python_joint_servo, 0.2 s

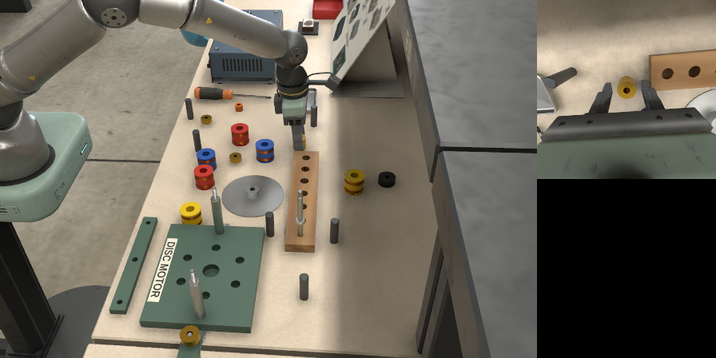R joints 6 50 29 79 -29 53 30, 663 125 28, 9 0 -100, 0 -100 0, 48. Torso joints 523. Camera 726 -932 782, -10 76 -64, 99 10 -4
arm.servo_j([0.103, 0.867, 0.506, 1.382, -0.505, 0.930, 0.524])
arm.gripper.move(0.048)
torso.move(0.523)

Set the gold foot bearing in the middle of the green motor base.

arm.servo_j([0.102, 0.867, 0.506, 1.382, -0.505, 0.929, 0.524])
